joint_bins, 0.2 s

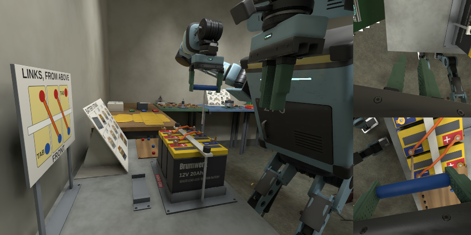R joints 145 44 -90 125 117 -94 5, 370 -164 346, 0 0 -100, 97 -23 0, 99. L joints 136 40 -89 105 107 -99 47, 471 177 333, -1 0 -100, -34 -94 1, 20. Torso joints 395. Base. Camera 751 364 352, -44 -88 -19, -90 44 5

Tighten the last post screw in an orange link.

117 136 143 131 126 117 45 207 128 128 128 128 128 128 128 46 128 128 128 128
